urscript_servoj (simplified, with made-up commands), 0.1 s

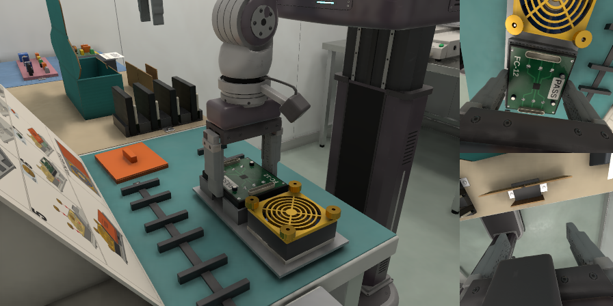R joints 43 9 44 91 0 35 -43, 322 -433 1059, 0 0 -100, 0 -100 0, 94. L joints 5 41 42 81 0 16 -95, 440 223 898, 1 0 -100, 100 0 1, 85. Torso joints 839. Base. Camera 698 618 1173, -46 -77 -45, -85 52 -2
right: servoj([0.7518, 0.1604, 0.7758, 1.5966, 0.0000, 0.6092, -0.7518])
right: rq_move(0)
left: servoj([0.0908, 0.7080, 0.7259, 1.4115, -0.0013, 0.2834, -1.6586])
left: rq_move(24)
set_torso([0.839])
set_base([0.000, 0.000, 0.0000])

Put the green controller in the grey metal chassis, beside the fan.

left: servoj([0.0910, 0.7389, 0.7280, 1.3907, -0.0010, 0.2720, -1.6589])
left: rq_move(45)
set_base([0.000, 0.000, -0.0002])
